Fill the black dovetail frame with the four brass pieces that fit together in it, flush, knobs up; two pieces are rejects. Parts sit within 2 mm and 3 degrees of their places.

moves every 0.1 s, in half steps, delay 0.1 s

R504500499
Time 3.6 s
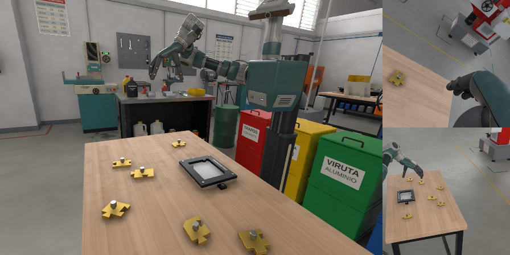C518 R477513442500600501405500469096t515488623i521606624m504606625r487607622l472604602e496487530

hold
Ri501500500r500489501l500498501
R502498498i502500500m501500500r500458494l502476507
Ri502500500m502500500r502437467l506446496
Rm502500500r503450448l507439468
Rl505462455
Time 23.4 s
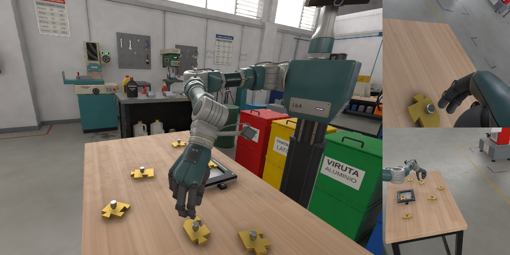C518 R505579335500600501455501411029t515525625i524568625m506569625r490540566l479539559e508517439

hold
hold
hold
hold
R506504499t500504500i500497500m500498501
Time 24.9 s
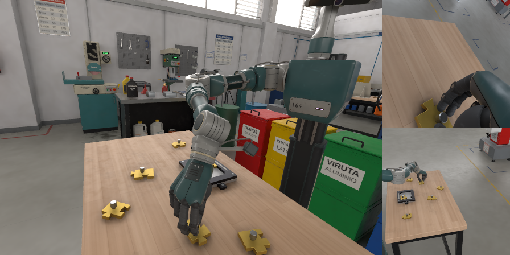C518 R507586331500600500455500411018t515531624i524563625m506564625r490540565l479539559e510521435

Rt500503500i500497500m500498500
Rt500505500i500494500m500495500
R502500502t500505500i500494500
Rt500504500i500494500m500495500
Rt500504500i500498499m500495500
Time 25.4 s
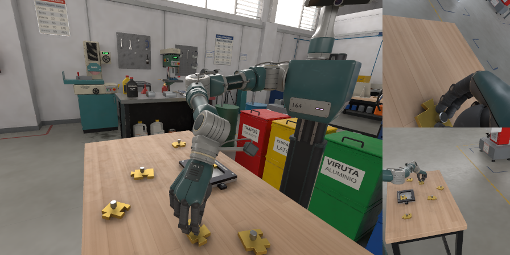C518 R507586331500600500455500411011t515533624i524559626m506560625r490540566l479539560e510521435

Rt500499500m500495500
Rm500498500
Rt500506498i499494499m500499499r500500499l500500499
Rt501512497i498493499m500498498r500500497l501500497
Ri498493498m500496498
R502498500r500500497l501501497
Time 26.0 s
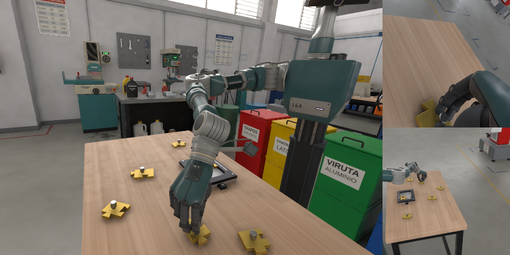C518 R507586331500600500455500411007t515535624i524557626m506557625r490540565l479539559e510521435

R502494500i499493497r500500497l501500497
R502488500r500500497l500500498
R504474499r500500497l500500498
R504464499t501512496i498493498m499495498r500500497l500500498
R504456499t502514495i498492497m499495497l500501498
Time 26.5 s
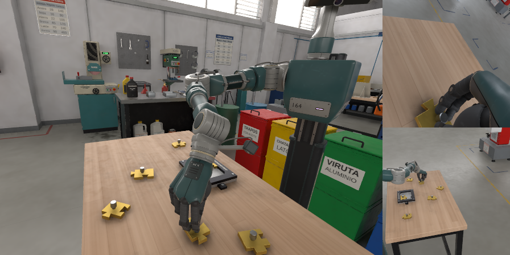C518 R506584331500600500455500411007t515535624i525557625m507556625r490540560l479540555e509520435

R504456499r500501498l500501498
R504470501i498491497
Rl500501499
R502496500m500496498r499501499l500501499
hold
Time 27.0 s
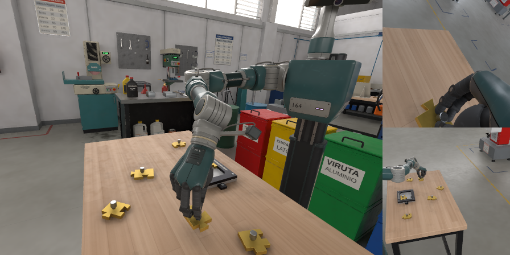C518 R507577331500600500455500411006t515536624i525557626m506556624r490541557l478541552e509516436

R504496501500502502500
R505496507500510502500r500502499
R509496517502522500500
R513494526502538498500
R514492534500552500500
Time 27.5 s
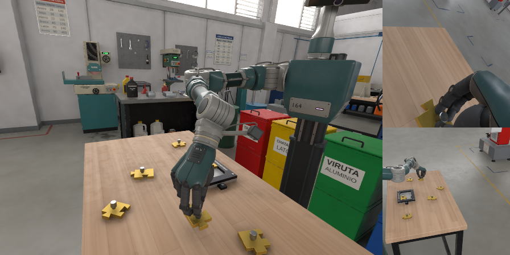C518 R507576332500600500448500414006t515536624i525557626m506556624r490543556l478542551e509516436

R515492538500558500500
R517492540500560500500
R517492542502560500500
R517494542502560500500
R517494540502560500500i497490496m500496499
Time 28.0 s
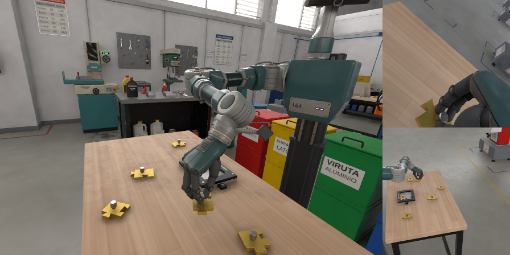C518 R510575342500600499414500450006t515536624i525557626m506556624r490543556l478542551e509516436

R517494540502560500500
R517494540502560500500
R517494542502560500500
R519494541502560500500e508488476
R517496540502560500500e506462477
